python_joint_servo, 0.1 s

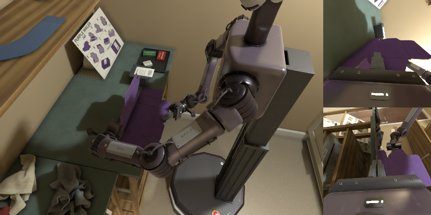R joints 23 39 -108 75 56 30 -36, 355 -44 803, 55 83 -1, 1 0 100, 3. L joints 52 39 -77 57 -42 57 95, 544 110 910, 2 -97 -24, -27 -24 93, 0. Torso joints 804. Base. Camera 185 756 1823, 15 -64 -75, -96 -27 4
right.servo_j([0.403, 0.676, -1.881, 1.308, 0.978, 0.517, -0.635])
right.gripper.move(0.003)
left.servo_j([0.910, 0.686, -1.347, 0.999, -0.735, 0.996, 1.660])
left.gripper.move(0.000)
torso.move(0.804)
base.move(0.000, 0.000, 0.000)

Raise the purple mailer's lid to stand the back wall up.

right.servo_j([0.486, 0.779, -1.913, 1.494, 0.829, 0.393, -0.585])
right.gripper.move(0.000)
left.servo_j([0.859, 0.644, -1.286, 0.913, -0.601, 1.004, 1.563])
